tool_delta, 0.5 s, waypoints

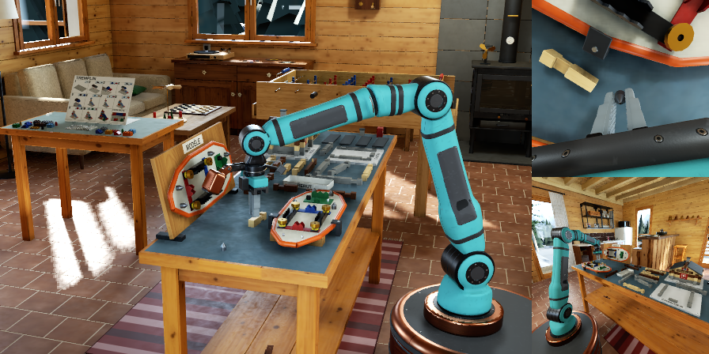R -34 667 1875, 0 100 0, 40 0 -92, 15. Base. Camera 735, 0 28 96, 100 0 0

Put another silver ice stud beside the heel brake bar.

R522600469500500511485 B500500500
